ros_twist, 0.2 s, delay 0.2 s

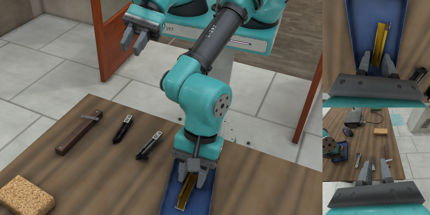R 678 -63 198, 89 -8 -45, -2 -99 14, 24. L 867 172 22, 27 -1 -96, -1 -100 0, 31. Camera 1355 298 625, -72 -30 -63, -38 92 0

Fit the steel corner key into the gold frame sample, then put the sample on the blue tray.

right_twist: {linear: {x: 0.000, y: 0.000, z: 0.000}, angular: {x: 0.00, y: 0.00, z: 0.00}}
right_gripper: {position: 0.024}
left_twist: {linear: {x: -0.006, y: -0.002, z: 0.084}, angular: {x: 0.00, y: 0.00, z: 0.00}}
left_gripper: {position: 0.032}
